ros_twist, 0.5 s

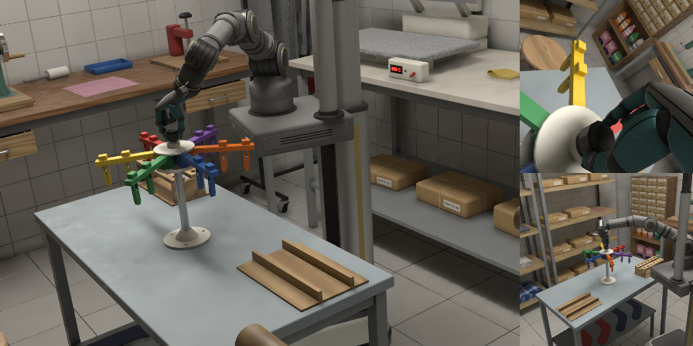R 434 384 281, 0 0 -100, 67 -74 0, 18, tips 11 18 104, 13 59 105, 6 38 53. Base. Camera 685 2015 775, -25 -90 -35, -95 30 -9

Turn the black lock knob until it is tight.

twist: {linear: {x: 0.001, y: -0.001, z: 0.000}, angular: {x: 0.01, y: 0.00, z: -0.05}}
gripper: {position: 0.003}
thumb: {thumb_x: 0.003, thumb_y: 0.003, thumb_z: -0.001}
index: {index_x: 0.000, index_y: 0.000, index_z: 0.000}
middle: {middle_x: 0.000, middle_y: 0.000, middle_z: -0.002}
cmd_vel: {linear: {x: 0.000, y: 0.000}, angular: {z: 0.000}}
